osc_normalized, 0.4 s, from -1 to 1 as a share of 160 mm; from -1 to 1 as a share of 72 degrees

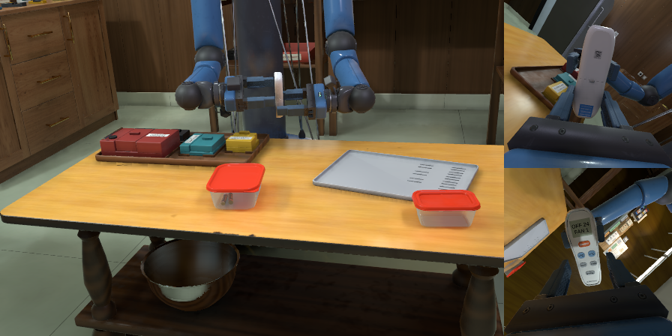R 440 -115 164, 25 97 0, -84 22 50, 66. L 425 -81 125, -26 -97 0, -84 23 50, 49. Base. Camera 1857 -481 505, -91 19 -36, 23 97 -6

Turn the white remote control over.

[0.022, 0.092, -0.001, 0.000, 0.000, 0.000, -0.41, 0.000, 0.000, 0.000, 0.000, 0.000, 0.000, 0.17, 0.000, 0.000, 0.000]
